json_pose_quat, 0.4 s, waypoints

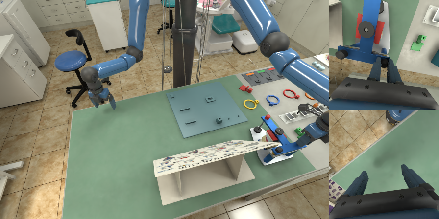R 491 -397 66, 0 0 -100, 0 100 0, 94. L 635 545 141, 1 1 -100, -45 89 0, 21. Base. Camera 1016 54 761, -61 -13 -79, -15 99 -4
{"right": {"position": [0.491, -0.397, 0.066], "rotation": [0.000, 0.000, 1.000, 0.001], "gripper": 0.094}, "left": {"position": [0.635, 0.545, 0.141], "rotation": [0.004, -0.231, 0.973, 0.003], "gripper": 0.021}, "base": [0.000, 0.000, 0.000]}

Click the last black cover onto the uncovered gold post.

{"right": {"position": [0.492, -0.396, 0.066], "rotation": [0.000, 0.000, 1.000, 0.000]}, "left": {"position": [0.635, 0.545, 0.143], "rotation": [0.002, -0.231, 0.973, 0.002], "gripper": 0.012}}
